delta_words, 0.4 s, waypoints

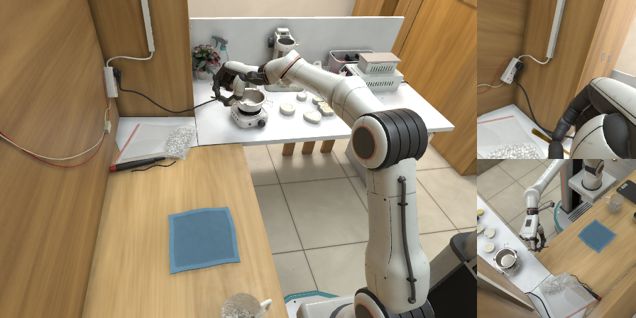R -41 573 896, -50 87 0, -51 -30 80, 0, tips 24 54 155, 26 76 156, 9 64 89, -15 61 80, -31 59 72. Camera 809, 4 69 72, 100 -5 0

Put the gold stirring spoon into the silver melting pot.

R right 34 down 3 away 92 tipnear 2 cw 12 tipleft 3t501507497i501495497m500500500r500500500l501499501
